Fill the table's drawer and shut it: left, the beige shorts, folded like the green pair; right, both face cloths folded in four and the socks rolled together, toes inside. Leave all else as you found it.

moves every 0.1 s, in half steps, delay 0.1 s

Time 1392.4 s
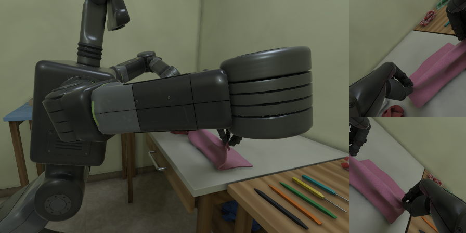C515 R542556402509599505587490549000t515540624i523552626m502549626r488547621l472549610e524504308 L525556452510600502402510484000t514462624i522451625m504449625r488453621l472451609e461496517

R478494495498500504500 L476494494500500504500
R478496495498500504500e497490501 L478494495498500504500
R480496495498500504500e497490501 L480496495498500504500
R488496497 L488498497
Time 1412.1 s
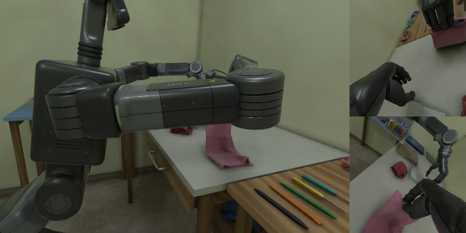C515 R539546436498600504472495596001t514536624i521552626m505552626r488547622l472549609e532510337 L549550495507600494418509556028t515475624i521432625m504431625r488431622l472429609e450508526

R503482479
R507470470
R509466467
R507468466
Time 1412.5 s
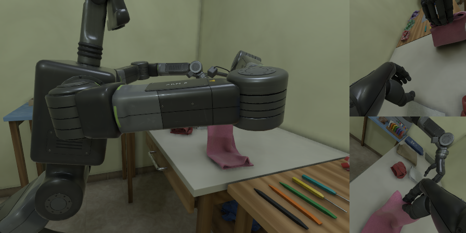C515 R540542432498600505472495596001t514536624i521552626m505552626r488547622l472549609e532509334 L549550495507600494418509556028t515475624i521432625m504431625r488431622l472429609e450508526

R508468468
R508468468
R508468468
R506470468
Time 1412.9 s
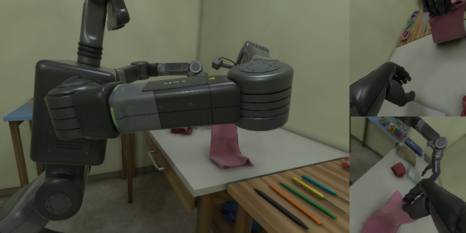C515 R542536426499600505472495596001t514536624i521552626m505552626r488547622l472549609e531508330 L549550495507600494418509556028t515475624i521432625m504431625r488431622l472429609e450508526

R505468469e493486481
R507468470e494486484
R507468470e494490484
R507470470e494492484
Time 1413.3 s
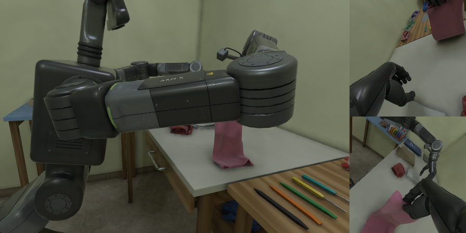C515 R544530420499600505472495596001t514536624i521552626m505552626r488547622l472549609e530505326 L548550495507600494418509556028t515475624i521432625m504431625r488431622l472429609e450508526

R508466468e493486486
R506468468
R505468469
R507468470
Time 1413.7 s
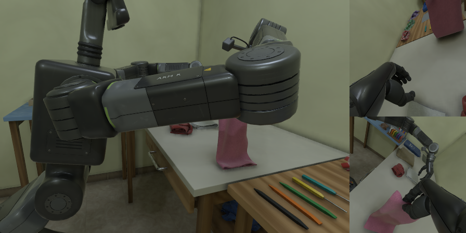C515 R546524414499600505472495596001t514536624i521552626m505552626r488547622l472549609e529503322 L549550495507600494418509556028t515475624i521432625m504431625r488431622l472429609e450508526

R506468472
R504468476
R503472479
R504474482
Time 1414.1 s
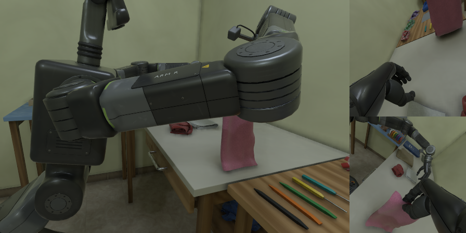C515 R547518409498600505472494596001t514536624i521552626m505552626r488547622l472549609e528501320 L549550495507600494418509556028t515475624i521432625m504431625r488431622l472429609e450508526

R503476484
R501474487
R501476487
R500478489
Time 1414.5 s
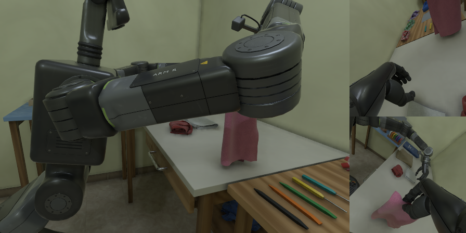C515 R548513406499600505472494596001t514536624i521552626m505552626r488547622l472549609e527499320 L549550495507600494418509556028t515475624i521432625m504431625r488431622l472429609e450508526

R500480489
R499480493
R498480495e496486500
R498484495
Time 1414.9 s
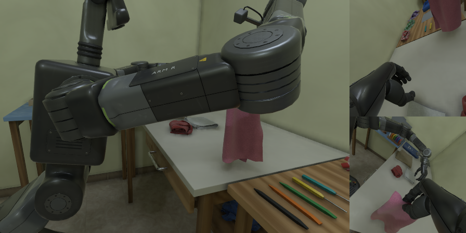C515 R548509405498600505472494596001t514536624i521552626m505552626r488547622l472549609e527498320 L549550495507600494418509556028t515475624i521432625m504431625r488431622l472429609e450508526

R500490496
R499496497
hold
hold
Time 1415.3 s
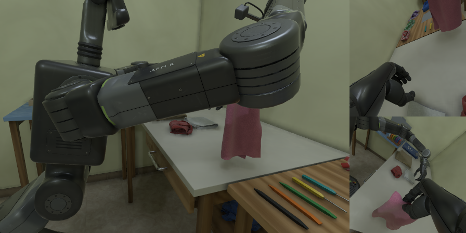C515 R549508405498600505472495596001t514536624i521552626m505552626r488547622l472549609e526496320 L549550495507600494418509556028t515475624i521432625m504431625r488431622l472429609e450508526

hold
hold
hold
hold
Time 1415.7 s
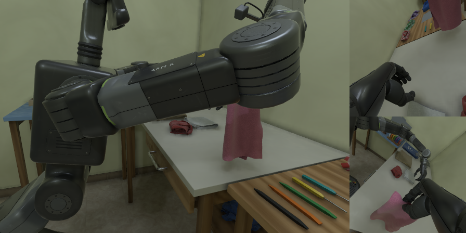C515 R548508405498600505472495596001t514536624i521552626m505552626r488547622l472549609e526496320 L549550495507600494418509556028t515475624i521432625m504431625r488431622l472429609e450508526

hold
hold
hold
hold
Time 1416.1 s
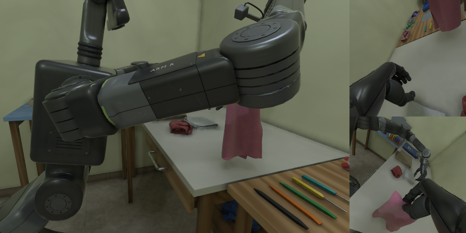C515 R548508405498600505472495596001t514536624i521552626m505552626r488547622l472549609e526496320 L549550495507600494418509556028t515475624i521432625m504431625r488431622l472429609e450508526

hold
hold
hold
hold
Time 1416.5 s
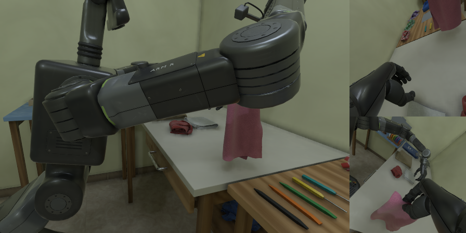C515 R548508405498600505472495596001t514536624i521552626m505552626r488547622l472549609e526496320 L549550495507600494418509556028t515475624i521432625m504431625r488431622l472429609e450508526

hold
hold
hold
hold
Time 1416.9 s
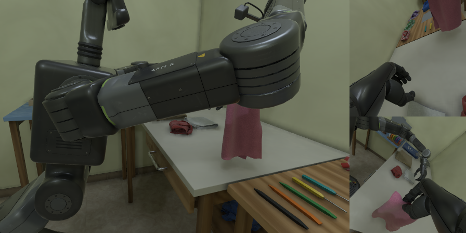C515 R548508405498600505472495596001t514536624i521552626m505552626r488547622l472549609e526496320 L549550495507600494418509556028t515475624i521432625m504431625r488431622l472429609e450508526

R498508499
R497518501
R497522503
R496522505
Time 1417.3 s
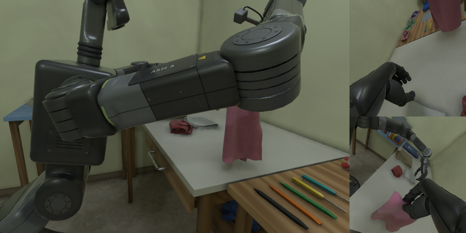C515 R548510405498600505472495596001t514536624i521552626m505552626r488547622l472549609e526497320 L549550495507600494418509556028t515475624i521432625m504431625r488431622l472429609e450508526

R496520505
R495516506
R494512508
R494512513
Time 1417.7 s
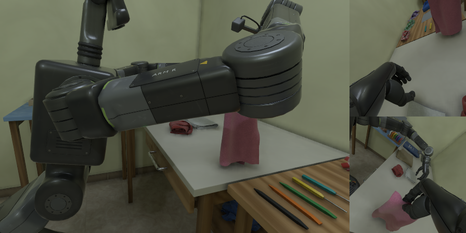C515 R548515407498600505472495596001t514536624i521552626m505552626r488547622l472549609e527499319 L549550495507600494418509556028t515475624i521432625m504431625r488431622l472429609e450508526

R493510516
R494508519
R492508523
R492508523
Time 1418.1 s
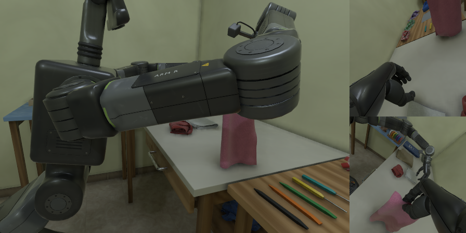C515 R547517411498600505472495596001t514536624i521552626m505552626r488547622l472549609e528500321 L549550495507600494418509556028t515475624i521432625m504431625r488431622l472429609e450508526

R492508523
R492510523
R491512524503500499500e503500512
R490514522
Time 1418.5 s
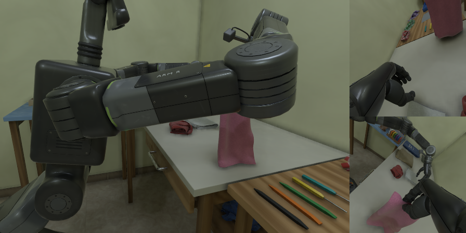C515 R545519416498600505472495596001t514536624i521552626m505552626r488547622l472549609e529501324 L549550495507600494418509556028t515475624i521432625m504431625r488431622l472429609e450508526

R490514522
R492516523
R492518523
R492520523
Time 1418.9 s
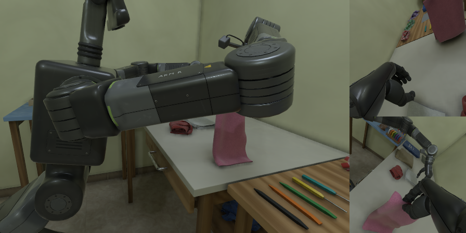C515 R544523421499600506472494596001t514536624i521552626m505552626r488547622l472549609e529501327 L549550495507600494418509556028t515475624i521432625m504431625r488431622l472429609e450508526

R491518524
R491518524
R491520524
R492520523
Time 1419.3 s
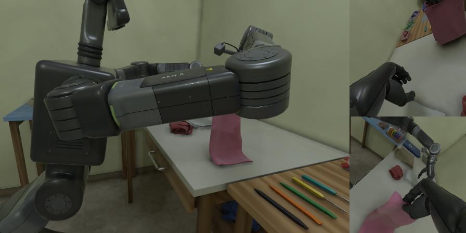C515 R542528427499600506472494596001t514536624i521552626m505552626r488547622l472549609e530503330 L549550495507600494418509556028t515475624i521432625m504431625r488431622l472429609e450508526

R491520524
R492518523e502500519
R492516523
R490516522
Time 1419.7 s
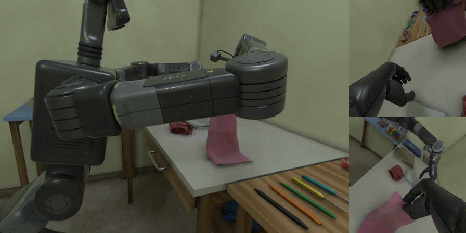C515 R541532432499600506472494596001t514536624i521552626m505552626r488547622l472549609e531504334 L549550495507600494418509556028t515475624i521432625m504431625r488431622l472429609e450508526

R492518523
R492516523
R492516523
R492516523
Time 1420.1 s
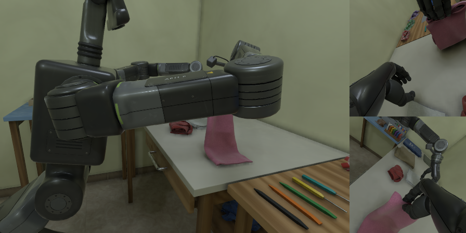C515 R539536437499600506471494596001t514536624i521552626m505552626r488547622l472549609e532505338 L549550495507600494418509556028t515475624i521432625m504431625r488431622l472429609e450508526

R492516523
R492516523
R492518523
R490516522
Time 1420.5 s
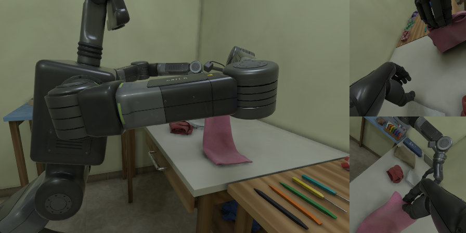C515 R538540443499600506472494596001t514536624i521552626m505552626r488547622l472549609e532507342 L549550495507600494418509556028t515475624i521432625m504431625r488431622l472429609e450508526

R492516523
R493514521
R495508511
hold
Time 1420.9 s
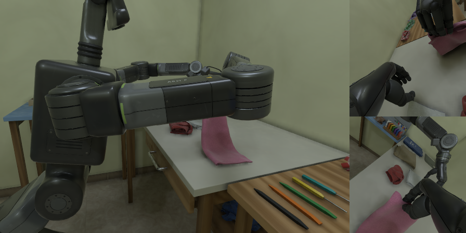C515 R537544448499600506472494596001t514536624i521552626m505552626r488547622l472549609e532509347 L549550495507600494418509556028t515475624i521432625m504431625r488431622l472429609e450508526

hold
hold
R498498499
R498506505
R496518518497500501500e498498523
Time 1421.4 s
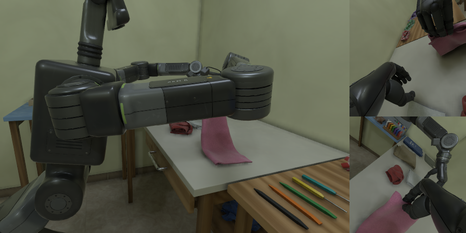C515 R536544448499600506472494596001t514536624i521552626m505552626r488547622l472549609e532509347 L549550495507600494418509556028t515475624i521432625m504431625r488431622l472429609e450508526

R494528528496502500500e498500534
R495528531496502498500
R494530528496500498500
R495530526496500498500
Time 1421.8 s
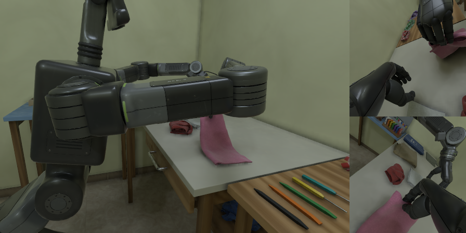C515 R536549453499600503472496596001t514536624i521552626m505552626r488547622l472549609e532509353 L549550495507600494418509556028t515475624i521432625m504431625r488431622l472429609e450508526

R496530524496502498500
R496528524496502498500
R496526523496502498500
R497526521
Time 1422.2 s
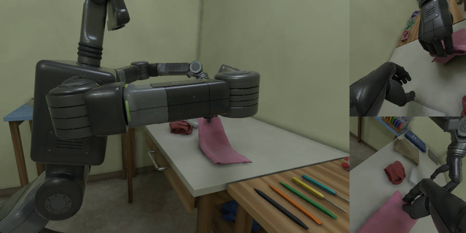C515 R535555458500600500473500596001t514536624i521552626m505552626r488547622l472549609e531512359 L549550495507600494418509556028t515475624i521432625m504431625r488431622l472429609e450508526

R497526521498502499500
R498526519496502498500
R496526518496502498500
R497526516496504498500
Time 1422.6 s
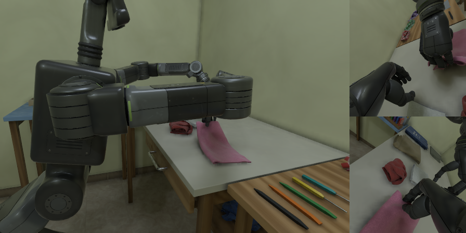C515 R535562463500600498474502597001t514536624i521552626m505552626r488547622l472549609e530514365 L549550495507600494418509556028t515475624i521432625m504431625r488431622l472429609e450508526

R498524514
R499520513498502499500e493504521
R500520511496502498500
R500518509
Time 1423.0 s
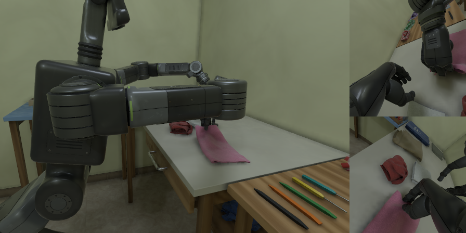C515 R535567467500600495476505597001t514536624i521552626m505552626r488547622l472549609e529516370 L549550495507600494418509556028t515475624i521432625m504431625r488431622l472429609e450508526

R497518507
R499516506498500499500
R498514505
R498514505498500499500
